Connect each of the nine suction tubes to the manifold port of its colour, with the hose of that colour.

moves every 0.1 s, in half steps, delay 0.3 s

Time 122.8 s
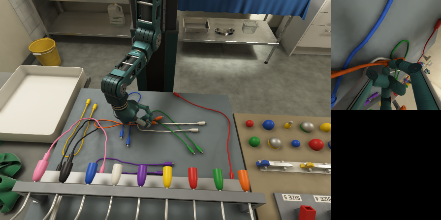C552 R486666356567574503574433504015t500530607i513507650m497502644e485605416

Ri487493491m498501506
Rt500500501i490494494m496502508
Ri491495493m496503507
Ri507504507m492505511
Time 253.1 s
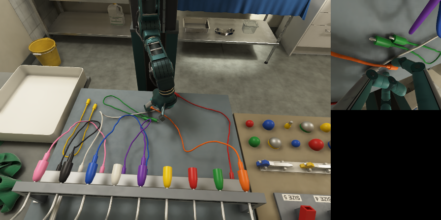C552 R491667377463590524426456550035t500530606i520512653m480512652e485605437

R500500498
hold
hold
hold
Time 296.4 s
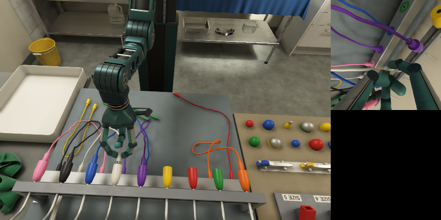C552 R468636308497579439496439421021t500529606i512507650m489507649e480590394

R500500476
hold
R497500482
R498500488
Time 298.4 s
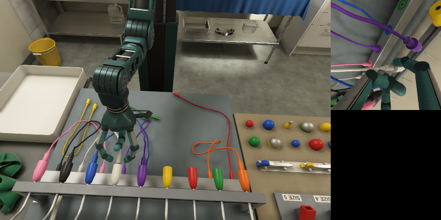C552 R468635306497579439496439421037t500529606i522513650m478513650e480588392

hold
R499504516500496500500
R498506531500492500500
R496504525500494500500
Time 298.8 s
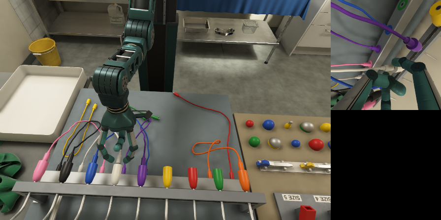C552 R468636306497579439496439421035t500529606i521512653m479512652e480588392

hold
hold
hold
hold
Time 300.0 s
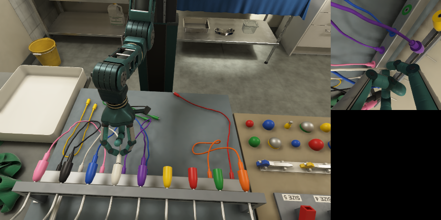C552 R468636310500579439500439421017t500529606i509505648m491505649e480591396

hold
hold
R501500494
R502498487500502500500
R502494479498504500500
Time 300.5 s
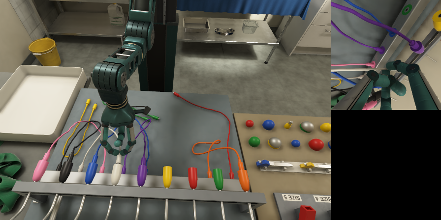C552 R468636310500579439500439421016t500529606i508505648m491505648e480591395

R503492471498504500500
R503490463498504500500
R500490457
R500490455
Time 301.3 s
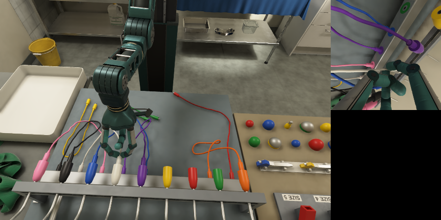C552 R468636308498581442496442419016t500529606i508505647m491505647e480587391

R501496508
R501498504
R501498494
hold
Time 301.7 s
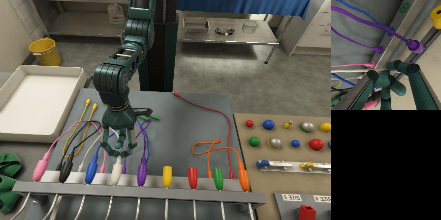C552 R468636308498580440497440420016t500529606i508505647m491505647e480588392

R501496494
hold
hold
Ri497498497m504498496
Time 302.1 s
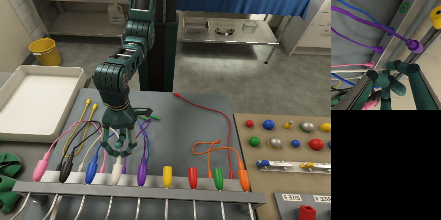C552 R468636309498579439497439421016t500529606i508505648m491505647e480589393

Ri511506498m489506498
hold
Ri511506498m489506498
Ri513507501m486508500
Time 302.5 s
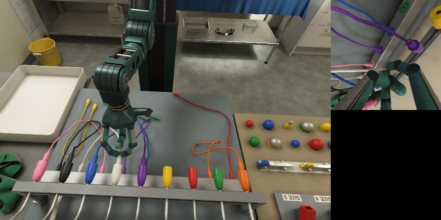C552 R468636308498580440497439420017t500529606i509505647m491505647e480589393

Ri506503505m495503505
Ri500500505m501499505
Ri496498504m506497504
Ri497498503m503498504
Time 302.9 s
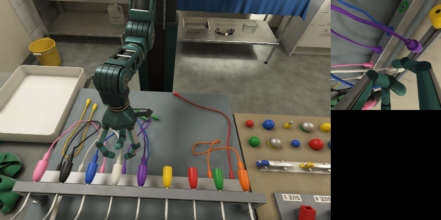C552 R469636308498579439497439421038t500529606i523513646m477513645e480589393

Rm501499503
hold
hold
R500484522492492501500
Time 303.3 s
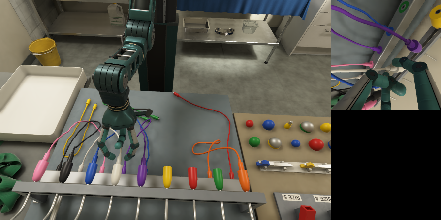C552 R469636308498579439497439421036t500529606i521512652m479512652e480589393

R503468548484480501500
R504470566480464502500
R506480576482450503500
R510496586486442503500
R511512594492440501500
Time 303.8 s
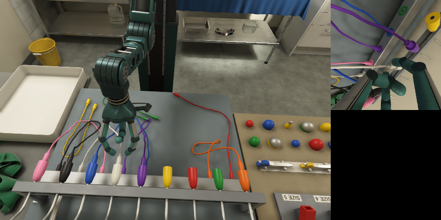C552 R469632312502576435503435424035t500529606i521512652m479512653e480593400

R514526597498442502500
R516534597505442503500
R519544594509440504500
R520550586512442508500
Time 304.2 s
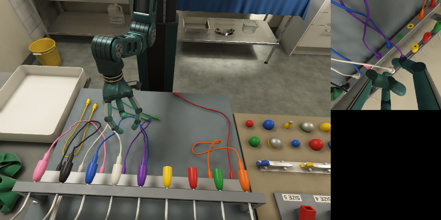C552 R472631331528569433532428439035t500529606i521512652m479512653e480601417

R520560578514444512500
R521568567517448513500
R515570548512462510500
R509564527505478505500
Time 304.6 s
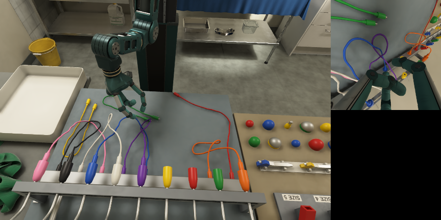C552 R476640352551573455559432455035t500529606i521512652m479512653e482604428

R504538511503490504500
R501512504
hold
hold
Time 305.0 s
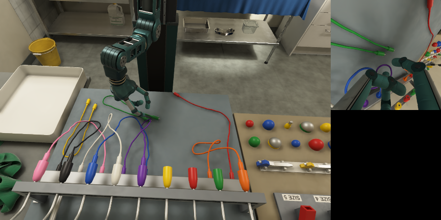C552 R479655364556580477574440470035t500529606i521512652m479512653e484605433

R494512489500504500500
R490526479500504502500
R493536483500504502500
R496536491
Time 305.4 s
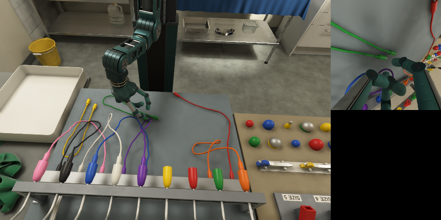C552 R479657364555581478575441470035t500529606i521512652m479512653e484605433

R501530504
R505522515
R508516521
R508510519
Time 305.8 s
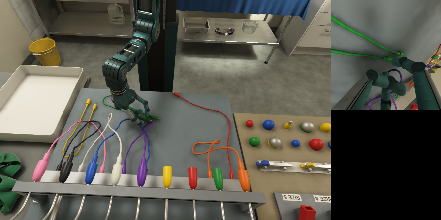C552 R478664361554581477575441468035t500529606i521512652m479512653e483605430

R503506508
R499502496
R499500492
R499500496
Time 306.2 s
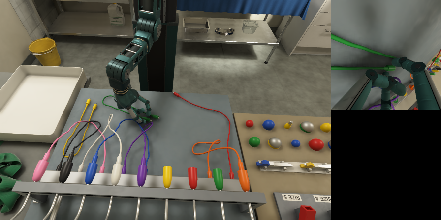C552 R479667365554581477575441468035t500529606i521512652m479512653e485605434

hold
hold
hold
hold
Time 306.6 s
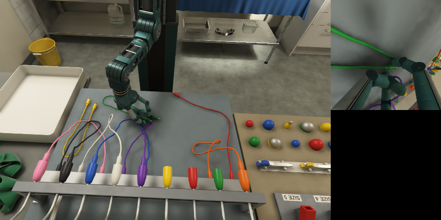C552 R479667364554581477575441468035t500529606i521512652m479512653e485605433

hold
Ri491495500m508495500
Ri480488491m521488490
Ri478488488m522487487
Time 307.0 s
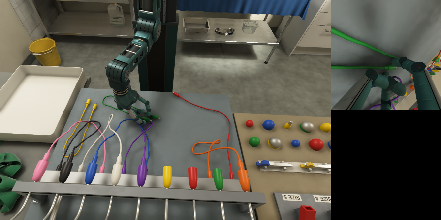C552 R479667364554581477575441468035t500529606i521512652m479512653e485605433

Ri479488485m522487485
Ri479488485m521488485
Ri479488484m521488484
hold
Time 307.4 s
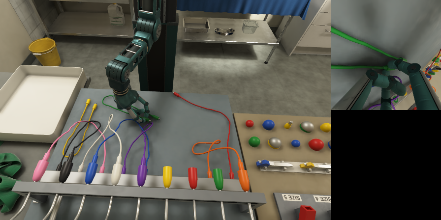C552 R479667364554581477575441468021t500529606i512507650m488507650e485605433

Rm521488485
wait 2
R502478500500502500500
R508452497500506498500
R524426487494516491500
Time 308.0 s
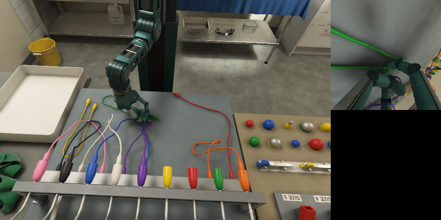C552 R479667364554581477575441468021t500529606i511507649m488507650e485605433

R541410480489528486500
R551404478485536483500
R555408476484540481500
R559414469483546483500
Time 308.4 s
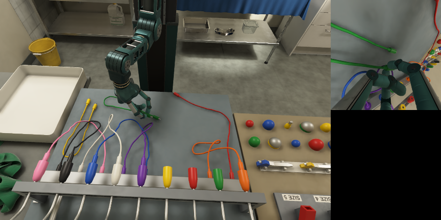C552 R483655362554578469569438463021t500529606i511507649m488507650e485605434

R559428457484552489500
R551470434491552498500
R541514411503550504500
R531540401511548506500
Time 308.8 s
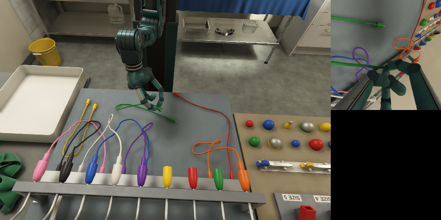C552 R495635355548567443547426453021t500529606i511507649m488507650e488606440

R524552400518544507500
R518556401519542505500
R515556406518542501500
R508558419516540497500
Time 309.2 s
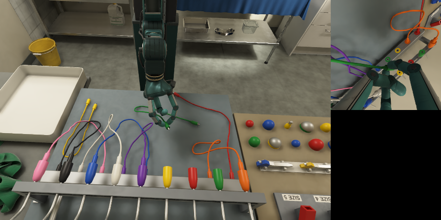C552 R503639336522570432529429436021t500529606i511507649m488507650e489605429

R502562433515538493500
R498550447511528494500
R497528464506516497500
R496512480502506498500
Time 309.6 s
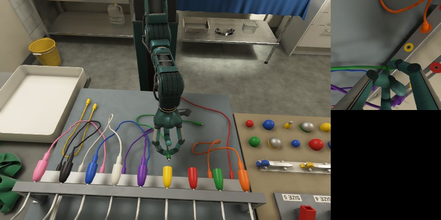C552 R505652316502579439507439421021t500529606i511507649m488507650e494597406

hold
hold
R500500502
hold
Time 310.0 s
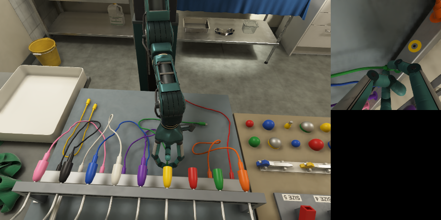C552 R504658309497581442497442419021t500529606i511507649m488507650e496589393

hold
R499500496
R501500492502500500500
R500500488
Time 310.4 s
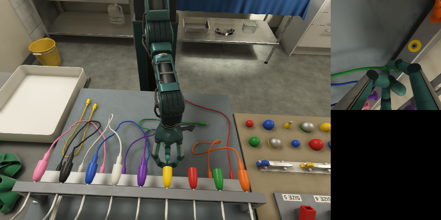C552 R504658309497581442497442419021t500529606i511507649m488507650e496589393

R499498486
R499498484
R499498484
R499496484
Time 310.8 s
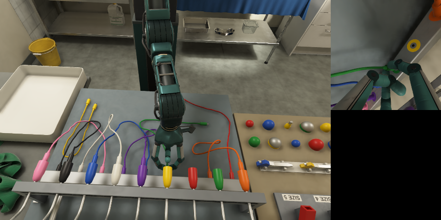C552 R504658307498582442497442418021t500529606i511507649m488507650e496587390

R501498482
hold
R497500484
R496500489
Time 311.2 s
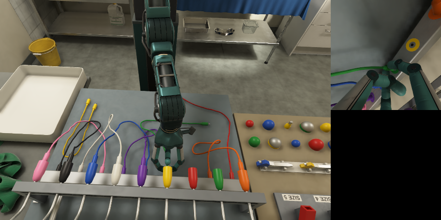C552 R504658306498582443497443418021t500529606i511507649m488507650e496585387

R499498492
R499498494
hold
hold
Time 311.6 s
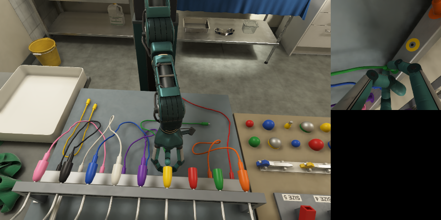C552 R504658306498582443497443418021t500529606i511507649m488507650e496584387

R499498494i499499496m501500497
Ri511506498m489506498
Ri511506498
Ri511506497m489506497
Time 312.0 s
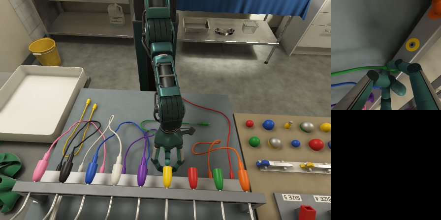C552 R504658306498582443497443418021t500529606i511507649m488507650e496585388

Ri507504502m494504502
Ri501501505m499500504
Ri496498504m503498504
Ri496498503m504498503
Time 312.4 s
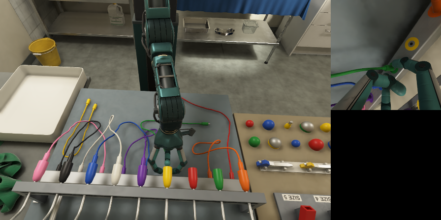C552 R504658305498582442497442418037t500529606i522513645m478513646e496585387

Ri498499502
Ri499500502
hold
hold
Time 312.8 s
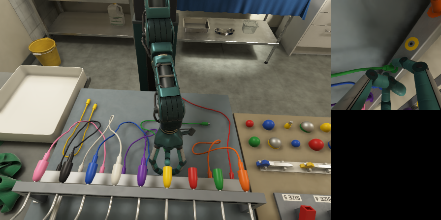C552 R504657305498582442497442418035t500529606i521512651m479512651e496585387

R501500516500502500500
R501502528
R500502524
hold
hold
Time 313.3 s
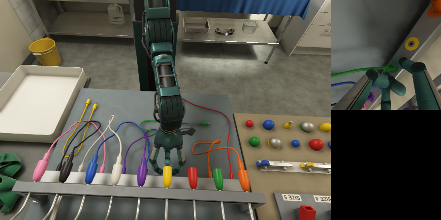C552 R504657306497582442496442418034t500529606i520512652m480512652e496586389

hold
hold
hold
Ri484491496m515491497
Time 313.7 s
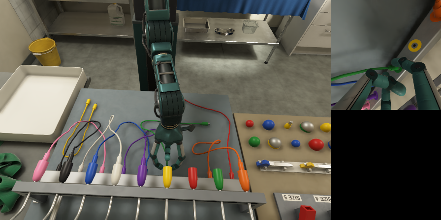C552 R504658309497582442496442418034t500529606i520512652m480512652e496588392

Ri479488489m521488490
Ri479488488m521488488
Ri480488484m521488484
Ri480488484m520488484
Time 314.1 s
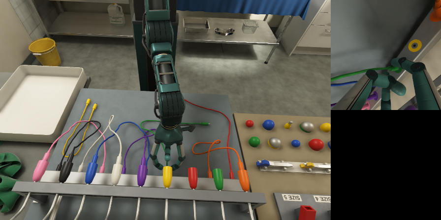C552 R504658309497582442496442418030t500529606i518510652m482510652e496588392

Rm520488484
hold
hold
hold
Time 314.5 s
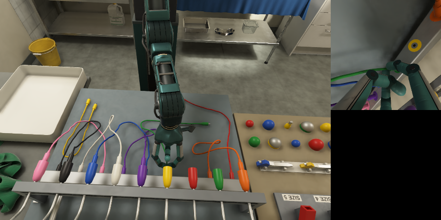C552 R504658309497582442496442418016t500529606i508505648m491505648e496588392

R501500494
R499498486
R500498480
R501498471498498500500
R499496464
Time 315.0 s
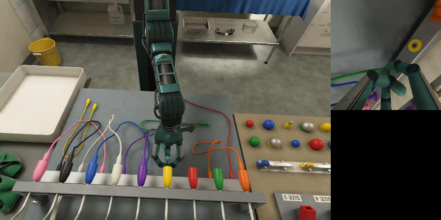C552 R504658309497582443496443418016t500529606i508505648m491505648e496588391

R498492458
R500490455
R499490462
R499488460
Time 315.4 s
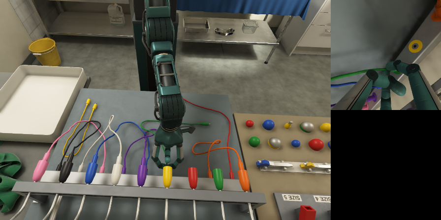C552 R504659308497583444497444417016t500529606i508505647m491505647e496585388

R499488464
R501492486
R501496508
R501498504
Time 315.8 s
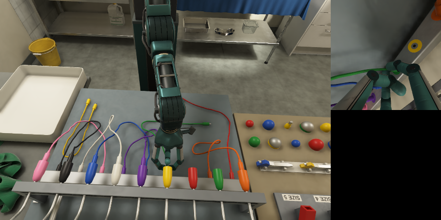C552 R504658307497583445497445417016t500529606i508505647m491505647e497583385

R499498494
hold
R501496492
hold
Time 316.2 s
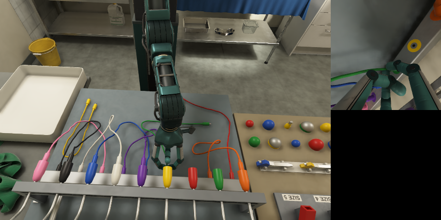C552 R504658307497582443497443418016t500529606i508505647m491505647e496587390

hold
R499498494i497498497m504498496
Ri511506498m489506498
hold
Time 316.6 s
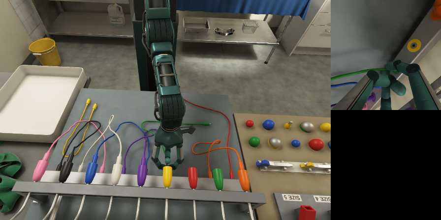C552 R504658307497582443497443418016t500529606i508505647m491505647e496586389

Ri511506498m489506498
Ri514508501m487508500
Ri506504505m495503504
R500500502i500500505m501499505
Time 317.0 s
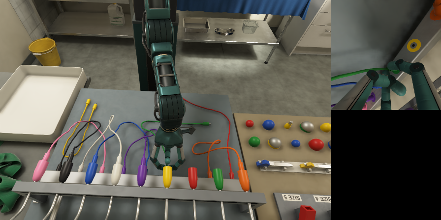C552 R504658307497582442497442418025t500529606i514508645m486508645e496586389

Ri495497504m506497504
Ri496498503m503498504
hold
hold
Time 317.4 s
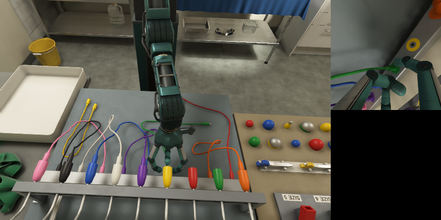C552 R504658306497582442497442418040t500529606i524514649m476514648e496586389

hold
R501472516498512500500
R504444532498526498500
R503428540496542499500
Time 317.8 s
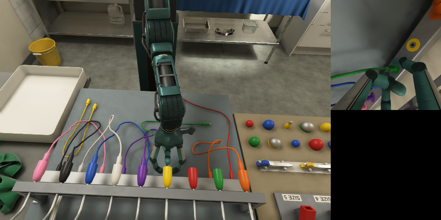C552 R504658306497582442497442418035t500529606i521512652m479512652e496586389

R501424538496558501500
R496432531496564501500
R491440526494566501500
R484452525494566501500
